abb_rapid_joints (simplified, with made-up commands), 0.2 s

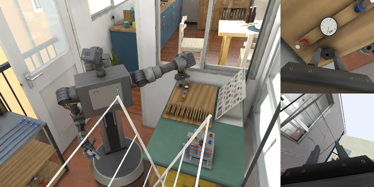R joints -33 -4 0 109 -21 47 116, 344 -174 785, 81 19 55, -31 -67 68, 50. L joints 151 75 54 94 65 11 -82, -118 709 808, 0 0 -100, 8 -100 0, 39. Torso joints 623. Base. Camera 1220 -90 1862, -77 23 -59, 33 94 -6
T_ROB_R: MoveAbsJ [-33.4,-3.6,0.1,108.7,-21.1,46.8,115.7], v10, fine, tool0;
T_ROB_R: g_MoveTo 50.2;
T_ROB_L: MoveAbsJ [150.8,75.2,53.7,94.2,65.3,11.3,-81.8], v10, fine, tool0;
T_ROB_L: g_MoveTo 39.4;
Set_torso [623.4];
Set_base [0.0,0.0,0.0];

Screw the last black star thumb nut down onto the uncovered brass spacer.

T_ROB_L: g_MoveTo 0.4;
Set_base [0.2,0.0,0.0];
